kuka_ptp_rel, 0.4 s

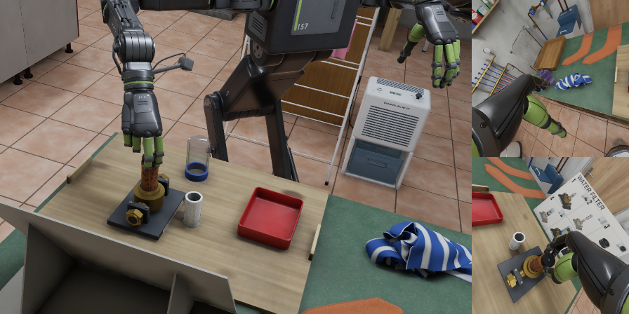R joints 107 102 -108 97 83 -52 6, 397 -579 163, 1 2 -100, 99 -16 1, 24, tips 13 28 123, 26 66 125, 6 67 126, -10 43 56, -22 42 51. L joints 100 13 -70 93 64 -103 72, 506 -12 363, 0 0 -100, -100 0 0, 96, tips 15 12 123, 21 -106 124, 4 -106 125, -13 -107 122, -28 -104 102. Torso joints 427. Base. Camera 1204 -847 777, -71 41 -57, 43 90 12

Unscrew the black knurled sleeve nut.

R: PTP_REL {A1 0.71, A2 -7.04, A3 -2.60, A4 -18.67, A5 32.79, A6 -10.79, A7 -56.18}
R: GRIP(8.8)
R: SET_thumb({thumb_x 0.8, thumb_y -3.4, thumb_z 2.4})
R: SET_index({index_x -0.6, index_y 2.0, index_z 1.8})
R: SET_middle({middle_x 0.0, middle_y 1.2, middle_z 0.9})
L: PTP_REL {A1 0.04, A2 -0.08, A3 -0.01, A4 0.01, A5 0.00, A6 -0.06, A7 0.08}
